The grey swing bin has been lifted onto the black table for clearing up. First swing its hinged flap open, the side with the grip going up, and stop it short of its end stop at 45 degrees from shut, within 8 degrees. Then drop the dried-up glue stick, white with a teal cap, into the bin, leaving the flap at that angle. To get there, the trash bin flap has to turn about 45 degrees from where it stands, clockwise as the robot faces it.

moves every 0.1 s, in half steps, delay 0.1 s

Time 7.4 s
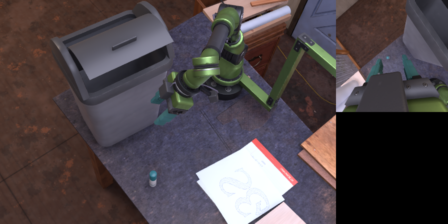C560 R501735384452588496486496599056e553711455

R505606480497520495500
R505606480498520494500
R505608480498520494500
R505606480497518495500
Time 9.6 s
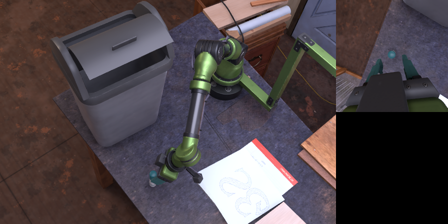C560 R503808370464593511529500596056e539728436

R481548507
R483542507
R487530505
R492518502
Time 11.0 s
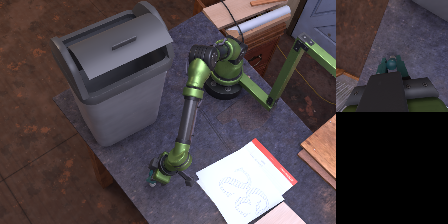C560 R499819372464593511529500596027e535732434

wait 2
R500486500
R500470500501502502500
R499442502503504505500
R500420506506504509500
R497402513508508514500
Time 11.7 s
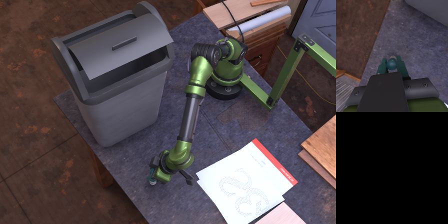C560 R499813372463592513531499595027e537730435

R499396519511512520500e533476506
R498396525514514523500
R499400527517514526500
R499404529518516528500
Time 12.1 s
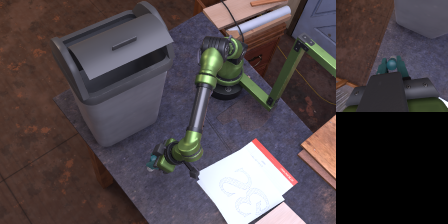C560 R498791376452585522538497593027e544725437

R500408531518516530500
R500410531518516530500
R502408531518516528500
R502408531516516529500
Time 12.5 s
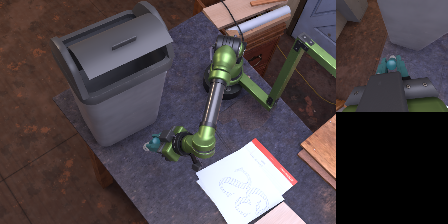C560 R498771382439569539549495587027e553723435

R502408531516516531500
R502408531518516530500
R502408531518518528500
R502408531518518528500
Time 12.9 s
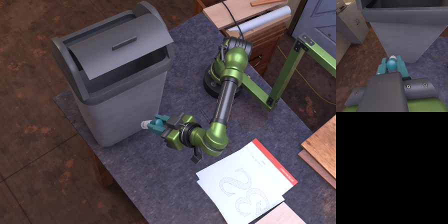C560 R499751389432550553560497580027e560723433

R500408533518516530500
R490410540518514530500
R481414546516514529500
R473428548515512525500
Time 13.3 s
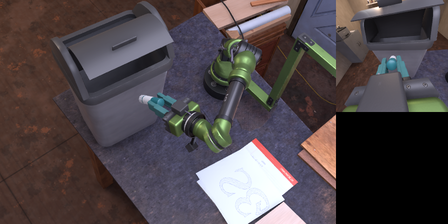C560 R498731397430527567569501572027e566724431

R468446544512508522500
R474466534508504514500
R483480521504502507500
R492492508
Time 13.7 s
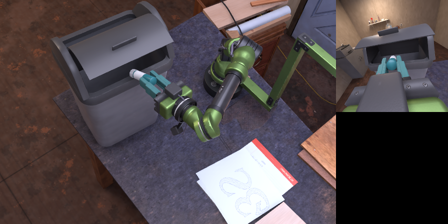C560 R492719406432511573573506568027e565722433

R497498503501500502500
hold
hold
R495504505
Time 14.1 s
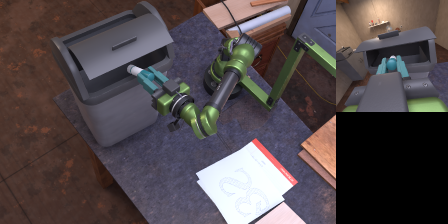C560 R491718407432509573573507567027e565721434

R487508514e489490513
R474512527502500501500e484484525
R465518538
R458522544503500503500
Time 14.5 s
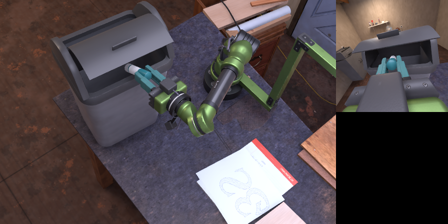C560 R488719410432508573573507568027e563719437

R454522547503500503500
R460520544502500501500
R468518537502500501500
R478514525
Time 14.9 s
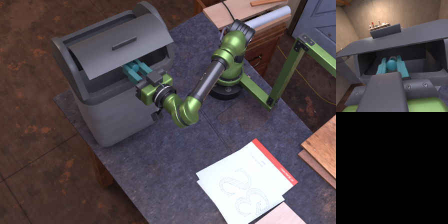C560 R479724420432505573573507568027e560715443

R486508516501500502525
hold
R497500503
hold
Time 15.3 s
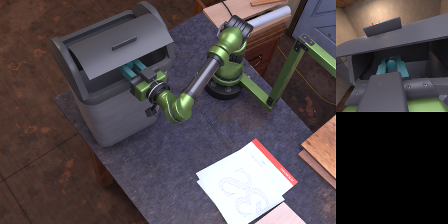C560 R476726424432504573573507568027e558714445

R500500500
hold
hold
hold
